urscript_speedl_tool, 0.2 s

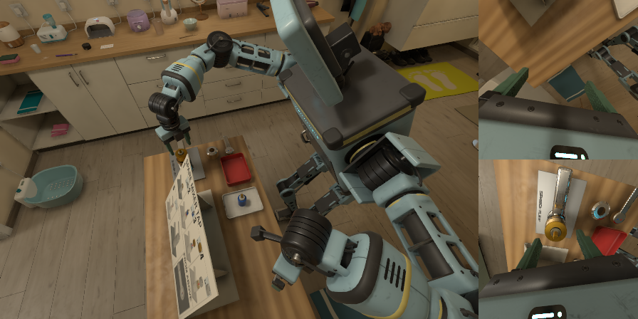R -256 656 565, 0 100 1, 75 -1 66, 68. L 103 586 120, 0 100 0, 57 0 82, 110. Base. Camera 825, -2 80 60, 100 3 0

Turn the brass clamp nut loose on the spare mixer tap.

speedl(in_tool([-0.003, -0.019, 0.097, 0.01, 0.01, 0.04]), a=5) # right
rq_move(99) # right
speedl(in_tool([0.000, 0.000, 0.000, 0.00, 0.00, 0.00]), a=5) # left
rq_move(0) # left
set_base([0.000, 0.000, 0.00])
